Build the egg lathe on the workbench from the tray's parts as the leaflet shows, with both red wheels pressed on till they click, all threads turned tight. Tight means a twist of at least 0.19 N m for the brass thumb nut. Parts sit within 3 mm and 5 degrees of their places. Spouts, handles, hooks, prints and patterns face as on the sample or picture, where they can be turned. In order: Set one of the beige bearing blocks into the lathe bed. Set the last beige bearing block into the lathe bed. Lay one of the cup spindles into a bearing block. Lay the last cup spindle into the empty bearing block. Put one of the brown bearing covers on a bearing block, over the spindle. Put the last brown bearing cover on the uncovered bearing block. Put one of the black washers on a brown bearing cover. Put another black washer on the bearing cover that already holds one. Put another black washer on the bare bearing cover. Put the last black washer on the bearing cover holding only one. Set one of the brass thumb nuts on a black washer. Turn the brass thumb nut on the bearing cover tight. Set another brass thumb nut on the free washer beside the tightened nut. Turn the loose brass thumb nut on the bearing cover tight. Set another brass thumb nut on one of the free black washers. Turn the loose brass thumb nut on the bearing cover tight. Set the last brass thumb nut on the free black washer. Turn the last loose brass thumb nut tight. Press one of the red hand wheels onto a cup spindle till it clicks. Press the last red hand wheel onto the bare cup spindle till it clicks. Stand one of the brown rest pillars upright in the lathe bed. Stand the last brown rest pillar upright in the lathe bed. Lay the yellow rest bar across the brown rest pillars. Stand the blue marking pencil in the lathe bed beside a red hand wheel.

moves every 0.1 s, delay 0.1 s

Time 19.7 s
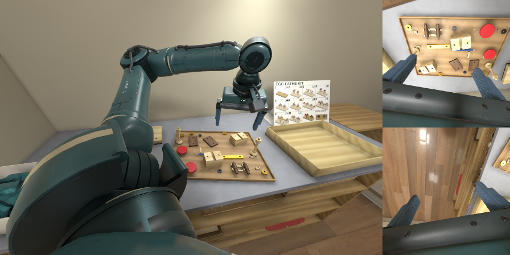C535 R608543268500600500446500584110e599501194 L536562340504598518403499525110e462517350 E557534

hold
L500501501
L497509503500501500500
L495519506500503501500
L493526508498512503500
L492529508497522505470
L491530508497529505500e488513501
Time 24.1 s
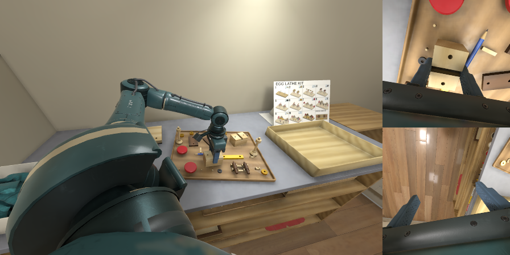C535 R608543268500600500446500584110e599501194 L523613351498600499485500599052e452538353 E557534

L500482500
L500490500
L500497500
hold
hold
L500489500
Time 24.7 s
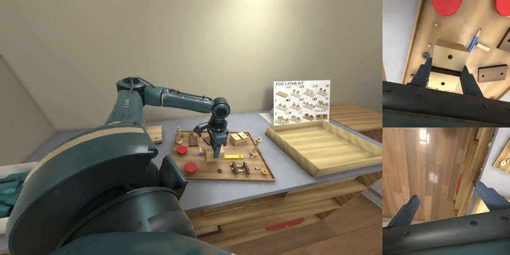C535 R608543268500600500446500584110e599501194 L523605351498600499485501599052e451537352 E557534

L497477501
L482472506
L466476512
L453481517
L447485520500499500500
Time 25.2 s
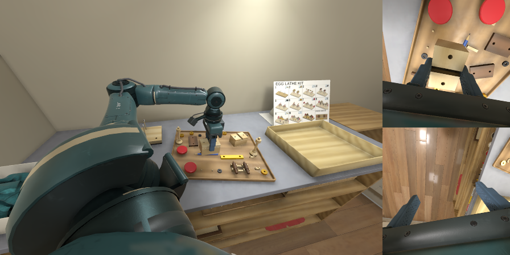C534 R608543268500600500446500584110e599501195 L516596354499600499485501599052e442539349 E557534

L444488520500496500500
L444490520500492501500
L443491520500484501500e470525473
L445492519500477501500e474518474
L445493520500473501500e476506475
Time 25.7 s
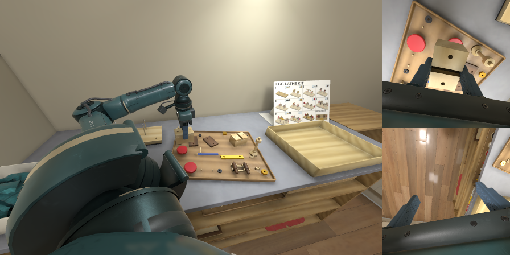C535 R608543268500600500446500584110e599501194 L487589364499600499472501596052e421552336 E557534

L445493520500472501500e477495476
L446493520500472501500e479490477
L446493520500472501500e480484477
L445493520500472500500e484478481
L445493520500472500500e486476482
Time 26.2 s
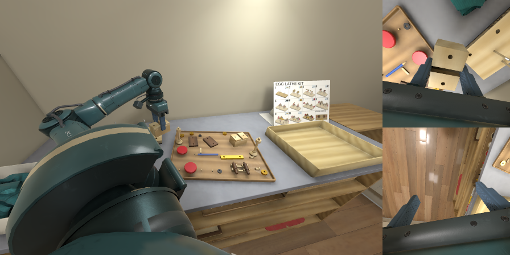C535 R608543268500600500446500584110e599501194 L458586375499600498429501571052e410551323 E557534

Re499499500 L446493520501472501500e490476485
L446494520501473501500e494483490
L446495519500473501500
L446495520500472500500
L447496519500472500500
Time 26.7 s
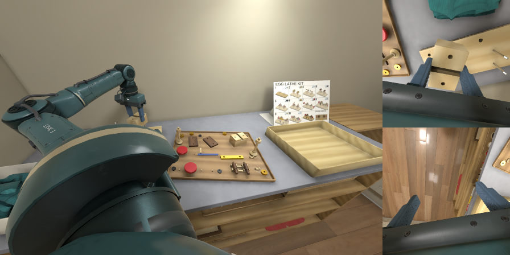C534 R608543268500600500446500584110e599501194 L429582385499600498404500527052e405541317 E557534

L446497520500473501500
L445499521500478501500
L445501521501483501500
L452508518501490501500
L463515513
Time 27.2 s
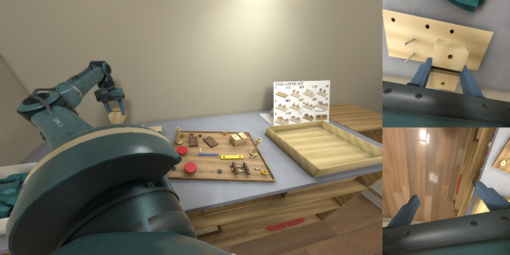C535 R608543268500600500446500584110e599501194 L400581396500600498401500483052e410539324 E557534

L480520508
L494521503
L501513501
hold
hold
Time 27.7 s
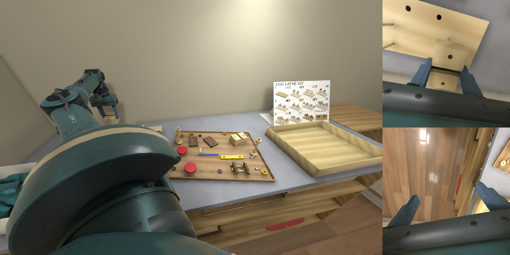C535 R608543267500600500446500584110e599501194 L390589399500600499402499480052e414540329 E557534

hold
L500500500
L500500499
L500500498500501500500
L500500497
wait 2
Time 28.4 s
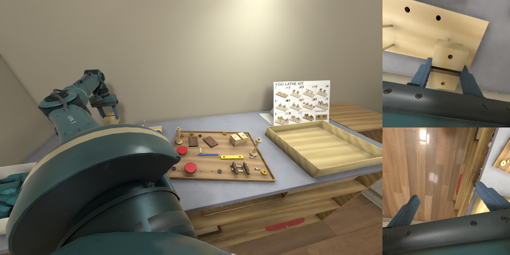C535 R608543268500600500446500584110e599501194 L390590399500600499402499481052e413541328 E557534

L500499500
hold
L500500500498501501500
L500502500496501502500
L501504501496500503500
L500505500
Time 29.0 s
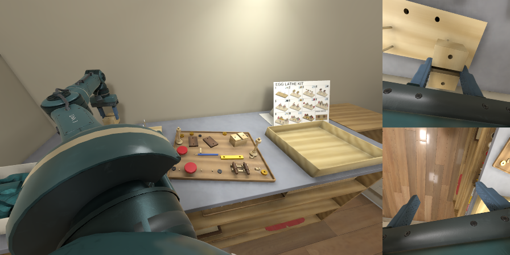C535 R608543268500600500446500584110e599501194 L390590399499600496402498482052e415540330 E557534

L500505500499500501500
L500505500
L501505501
L501505501
L501505501
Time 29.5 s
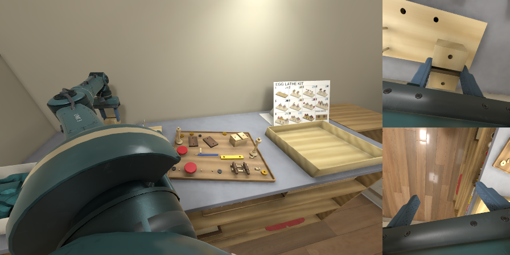C535 R608543268500600500446500584110e599501194 L390593399496600493402495482052e416541331 E557534

L501505501
L500505500501500499500
L500504500502500498500
L500504499503500498500
L500504499503500498500
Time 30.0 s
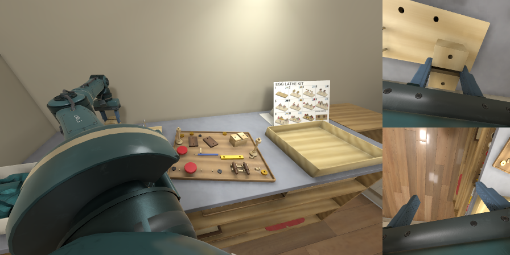C535 R608543268500600500446500584110e599501194 L390596399498600495402497481052e415542331 E557534

L499505499503500498500
L499505499
L500504499
L500504500
L500505500
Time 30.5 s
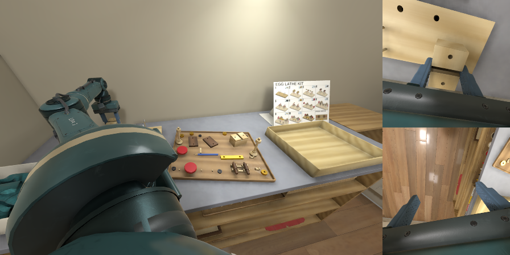C535 R608543268500600500446500584110e599501194 L390598398500600498402500481052e413543328 E557534

L500505500
L500505500
L500505500
L500505500
L500505500
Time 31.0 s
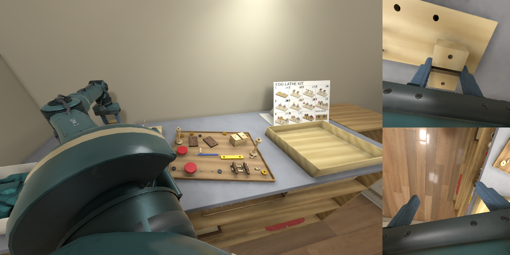C535 R608543268500600500446500584110e599501194 L390601398500600498402499481052e413544328 E557534

L500505500
L500505500
L500505499
L500504499
L500504500
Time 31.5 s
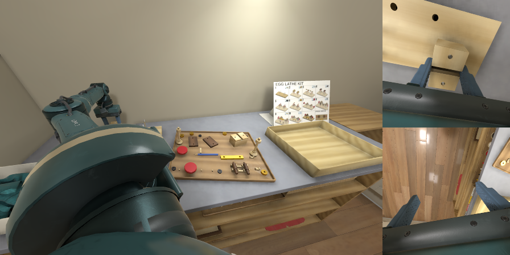C535 R608543268500600500446500584110e599501194 L390604398500600498402499481052e413545328 E557534

L500505500
L500505500
L500505500
L500505500
L500505500
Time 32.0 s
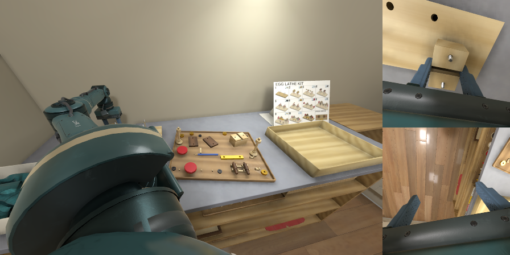C535 R608543268500600500446500584110e599501194 L390607398500600498402499481052e413546328 E557534

L500505500
L500505500
L500504500
hold
hold
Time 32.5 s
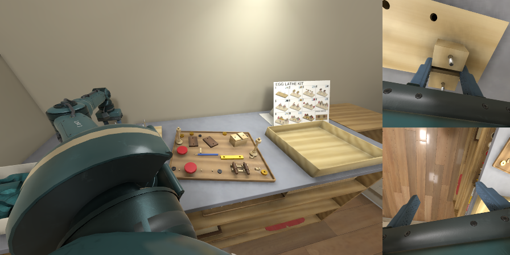C535 R608543268500600500446500584110e599501194 L390610398500600498402500481052e413547328 E557534

L500499500500500500518
hold
hold
hold
hold
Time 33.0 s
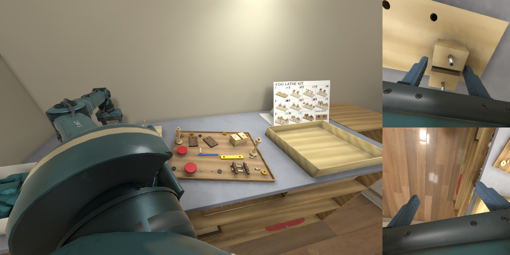C535 R608543268500600500446500584110e599501194 L390610398500600498402500481070e413547328 E557534

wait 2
L500488500
L504476501
L519470503
L536471505500501500500
L550475507500504500500
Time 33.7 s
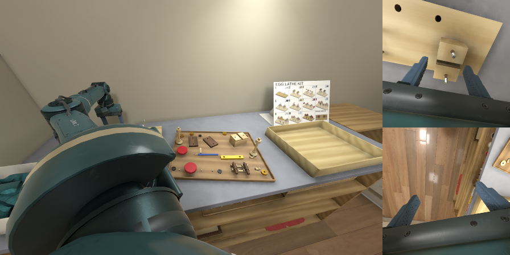C534 R608543268500600500446500584110e599501194 L393601399500600498402499481070e412544327 E557534

L558480508500508500510
L561484509500513500500
L562486508499516499500
L562487508499518499500
L562488508500519500500e517504518
